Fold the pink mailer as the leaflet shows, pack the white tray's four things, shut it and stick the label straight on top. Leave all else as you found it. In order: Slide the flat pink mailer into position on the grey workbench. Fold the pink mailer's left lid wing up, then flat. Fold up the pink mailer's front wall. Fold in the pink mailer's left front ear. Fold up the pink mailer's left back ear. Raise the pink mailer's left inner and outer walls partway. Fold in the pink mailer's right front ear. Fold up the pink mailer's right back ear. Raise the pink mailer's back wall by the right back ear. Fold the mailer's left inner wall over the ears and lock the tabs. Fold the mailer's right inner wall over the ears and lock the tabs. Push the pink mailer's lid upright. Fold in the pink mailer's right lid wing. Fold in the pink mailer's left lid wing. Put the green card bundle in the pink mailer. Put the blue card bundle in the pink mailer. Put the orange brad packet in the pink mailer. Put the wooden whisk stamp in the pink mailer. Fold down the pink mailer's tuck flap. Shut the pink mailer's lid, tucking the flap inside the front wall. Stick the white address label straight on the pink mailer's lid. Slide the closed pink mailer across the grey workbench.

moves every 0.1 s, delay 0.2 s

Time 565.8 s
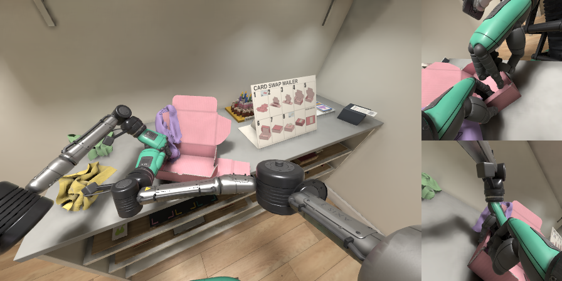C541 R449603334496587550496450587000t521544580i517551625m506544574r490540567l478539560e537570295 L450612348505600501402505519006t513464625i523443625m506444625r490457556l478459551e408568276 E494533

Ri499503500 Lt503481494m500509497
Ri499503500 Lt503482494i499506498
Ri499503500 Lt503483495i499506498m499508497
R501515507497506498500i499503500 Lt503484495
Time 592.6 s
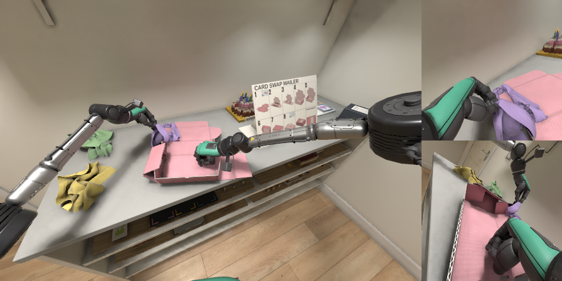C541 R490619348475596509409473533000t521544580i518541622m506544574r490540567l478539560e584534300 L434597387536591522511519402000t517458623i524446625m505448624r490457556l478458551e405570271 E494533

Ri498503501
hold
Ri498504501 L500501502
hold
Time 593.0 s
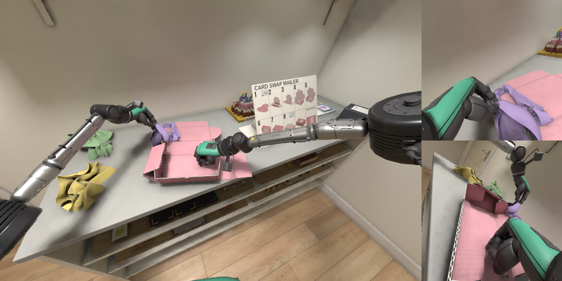C541 R490619348475596509409473533000t521544580i518541622m506544574r490540567l478539560e584534300 L434598388536591522511519403000t517458623i524446625m505448624r490457556l478458551e405570271 E494533

Ri497504502
hold
hold
hold
Ri497505501
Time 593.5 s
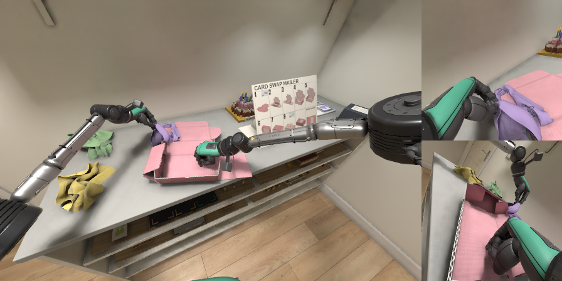C541 R490619348475596509409473533000t521544580i518542622m506544574r490540567l478539560e584534300 L434598388536591522511519403000t517457623i524446625m505448624r490457556l478458551e405570271 E494533

hold
Ri497505502
L498500507
Ri497504502 L496499514
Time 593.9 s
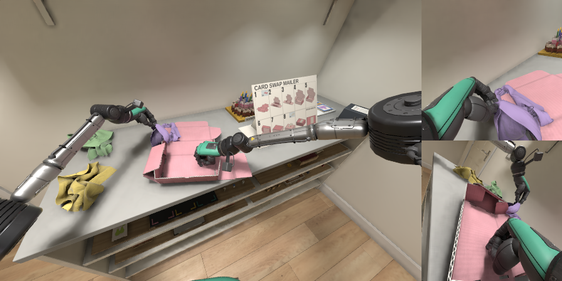C541 R490619348475596509409473533000t521544580i518542622m506544574r490540567l478539560e584534300 L434598388536591522511519403000t517457623i524446625m505448624r490457556l478458551e405570271 E494533

Ri497505501 L495499519
Ri497506501 L494501520
Ri497505501 L494503518
Ri497506501 L495506516
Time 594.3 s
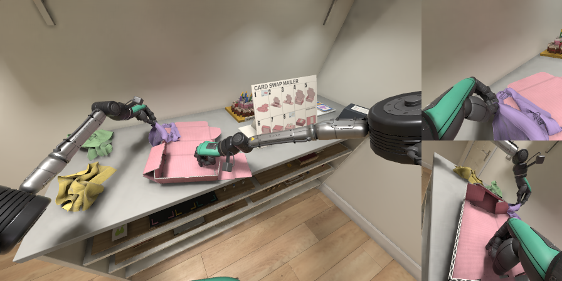C541 R490619348475596509409473533000t521543581i518542622m506544574r490540567l478539560e584534300 L432597394536591522511519402000t517457623i524446625m505448624r490457556l478458551e409567276 E494533

Ri497507502 L495508515500500500500
L495509515
Ri496508502 L497507510
Ri496509502 L499504505
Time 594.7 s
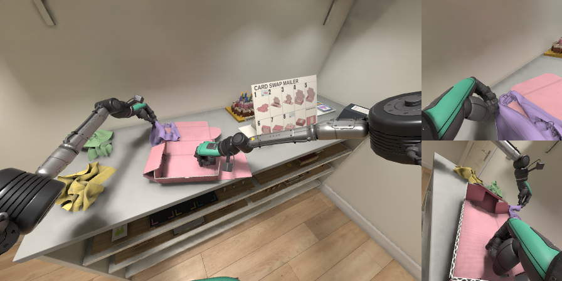C541 R490619348475596509409473533000t521543581i518542622m506544574r490540567l478539560e584534300 L429599400536591522511519402000t517457623i524446625m505448624r490457556l478458551e416562282 E494533

Ri496510502
hold
Ri496510503
Ri495511503
L499502502
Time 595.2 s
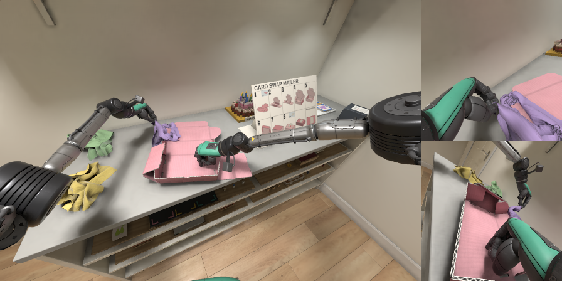C541 R490619348475596509409473533000t521543580i518543623m506544574r490540567l478539560e584534300 L429600401536591522511519402000t517457623i524446625m505448624r490457556l478458551e417561283 E494533

Ri495512503 L499503502
Ri495513503
Ri495513503
Ri495514503
Ri494514503
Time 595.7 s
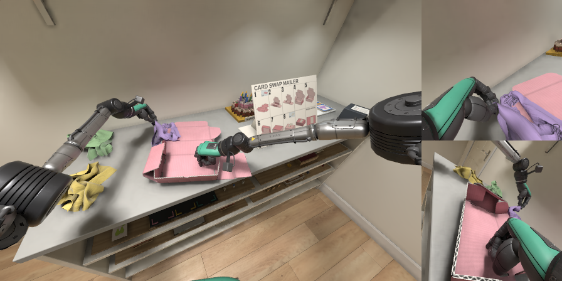C541 R490619348475596509409473533000t521543580i518544623m506544574r490540567l478539560e584534300 L429600401536591522511519403000t517457623i524446625m505448624r490457556l478458551e417561283 E494533

Ri494515503
Ri494515503
Ri494515503
Ri494515503
Ri494513502
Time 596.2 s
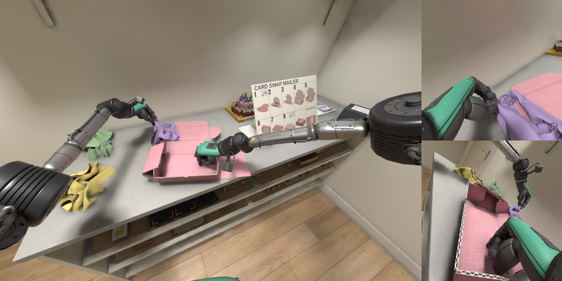C541 R490619348475596509409473533000t521544581i517549625m506544574r490540567l478539560e584534299 L429600401536591522511519402000t517457623i524446625m505448624r490457556l478458551e417561283 E494533

Ri495509501 L499501501
Ri496504500
hold
Ri497501500
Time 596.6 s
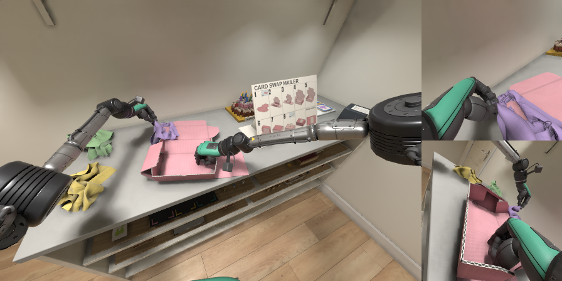C541 R490619348475596510409473533000t521544580i516558627m506544574r490540567l478539560e584534299 L429600401536591522511519402000t517457623i524446625m505448624r490457556l478458551e417561283 E494533

Ri497500500
Ri497499500
Ri498498499
Ri498497499
Ri499496498
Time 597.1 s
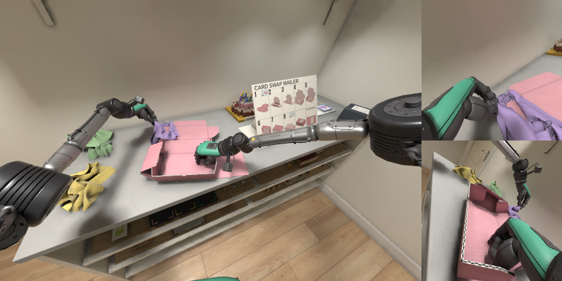C541 R490619348474596510410473533000t521544580i516557627m506544574r490540567l478539560e584534299 L429600401536591522511519402000t517457623i524446625m505448624r490457556l478458551e417561283 E494533

hold
Ri499495498
Ri499493498
Ri500491498
Ri501490497
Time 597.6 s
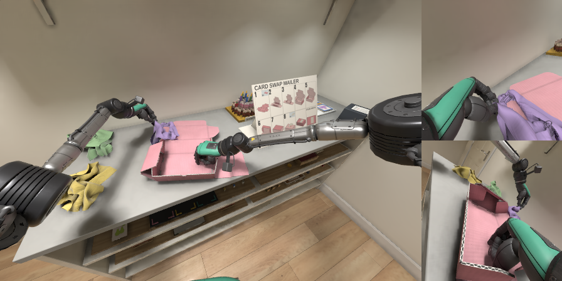C541 R490619348474596510410472533000t521544580i516556626m506544574r490540567l478539560e584534299 L429600401536591522511519402000t517457623i524446625m505448624r490457556l478458551e417561283 E494533

Ri501489496
Ri501487495
hold
Ri502486495
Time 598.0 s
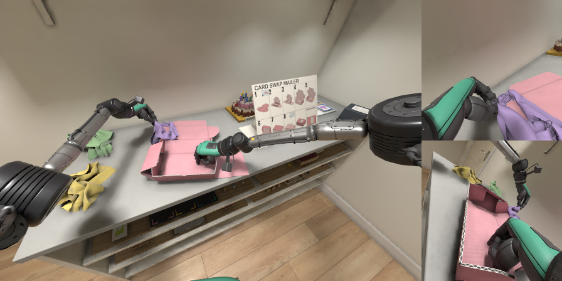C541 R489619348474596510410472533000t521544580i516554626m506544574r490540567l478539560e584534299 L429601401536591522511519402000t517457623i524446625m505448624r490457556l478458551e417561283 E494533

Ri502485494
Ri503484494
Ri503483493
Ri503486494
Ri502489495
Ri502489495
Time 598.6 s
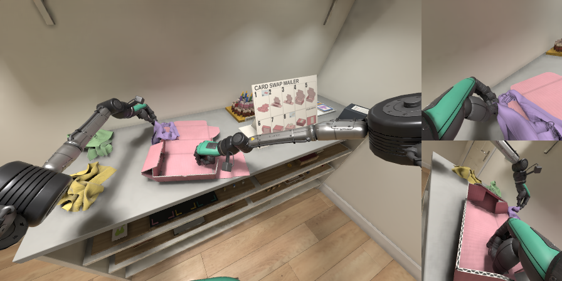C541 R489619348474596510410472533000t521544580i517548624m506544574r490540567l478539560e584534299 L429601401536591522511519402000t517457623i524446625m505448624r490457556l478458551e417561283 E494533

hold
Ri503487494
Ri502489495
hold
Ri502490495
hold
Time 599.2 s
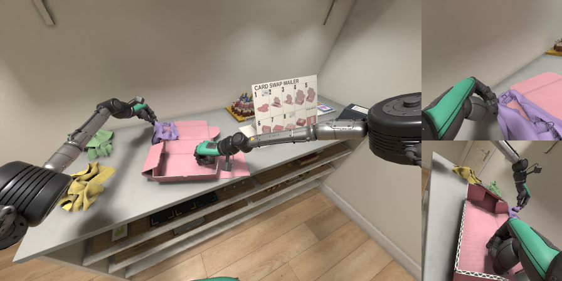C541 R489619348474596510410473533000t521544580i518544623m506544574r490540567l478539560e584534299 L429601401536591522511519402000t517457623i524446625m505448624r490457556l478458551e417561283 E494533

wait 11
L498507499
L495513498
L493517497
L494517497500499500500
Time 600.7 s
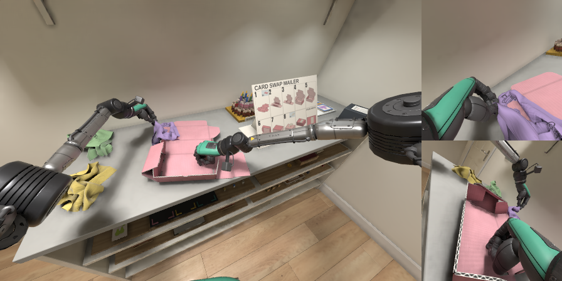C541 R489619348475596510410473533000t521544580i518544623m506544574r490540567l478539560e584534299 L429602400536591522511519402000t517457623i524446625m505448624r490457556l478458551e417562282 E494533

L495517497
L497515498
L498514498
L498514498
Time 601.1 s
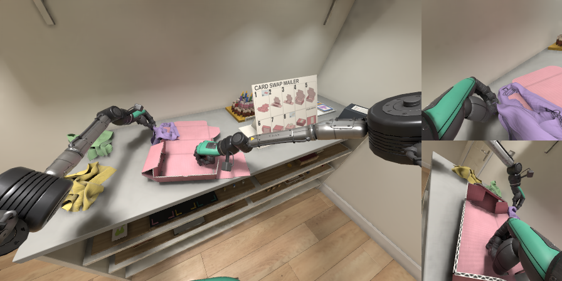C541 R489619348475596510410473533000t521544580i518544623m506544574r490540567l478539560e584534299 L426609399536591522512519403000t517457623i524446625m505448624r490457556l478458551e417564281 E494533

L498509499
hold
hold
hold
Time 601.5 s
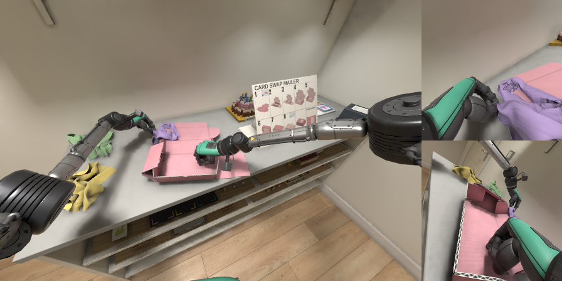C541 R489619348475596510410473533000t521544580i518544623m506544574r490540567l478539560e584534299 L425613398536591522512519403000t517457623i524446625m505448624r490457556l478458551e418565281 E494533

hold
L501500500
L502499500
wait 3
Lt501480491i497512495m500508496r500500501
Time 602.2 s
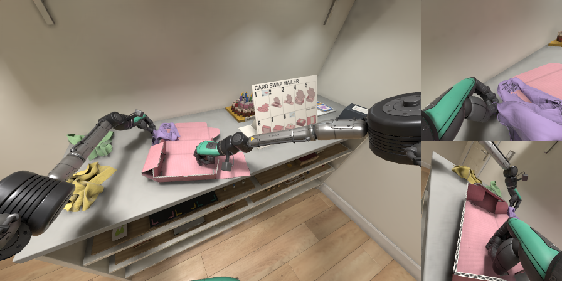C541 R489619348475596510410473533000t521544580i518544623m506544574r490540567l478539560e584534299 L425613398536591522512519403000t517458623i523446625m505447624r490457556l478458551e417566281 E494533

Lt499495497i499500498m501497499r500500503l500500502
Lt498515501i500485500m501483501r500503505l501501503
Lt498524502i500480500m501478502r500502508l501502507
Lt499524502i501481500m500482501
Lt500513500i500491500m500492500r500500504
Lt500504500m500498500r500500502l500500502
